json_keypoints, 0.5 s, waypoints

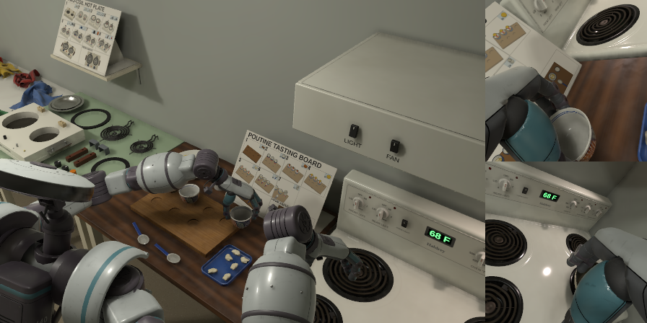R 341 -638 328, -1 0 -100, 63 -78 0, 119, tips 21 -14 152, 30 130 154, 6 130 155. L 700 -242 99, 0 -1 -100, -49 87 -1, 72, tips 22 -9 153, 34 -102 155, 9 -102 154. Camera -456 -780 1248, 74 34 -58, 41 -91 -1
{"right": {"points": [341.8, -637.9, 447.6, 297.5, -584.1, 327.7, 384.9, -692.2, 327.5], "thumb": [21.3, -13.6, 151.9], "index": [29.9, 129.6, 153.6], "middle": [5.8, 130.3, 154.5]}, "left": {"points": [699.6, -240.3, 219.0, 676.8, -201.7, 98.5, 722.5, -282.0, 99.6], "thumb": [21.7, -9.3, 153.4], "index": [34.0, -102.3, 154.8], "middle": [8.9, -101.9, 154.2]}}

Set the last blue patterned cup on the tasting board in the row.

{"right": {"points": [341.6, -638.3, 447.4, 297.1, -584.6, 327.5, 384.4, -692.7, 327.2], "thumb": [21.2, -13.5, 151.9]}, "left": {"points": [737.2, -101.0, 215.9, 717.3, -68.3, 95.7, 755.8, -136.0, 96.2], "thumb": [21.9, -20.3, 153.3], "index": [32.9, -96.3, 154.7], "middle": [8.9, -96.0, 153.4]}}
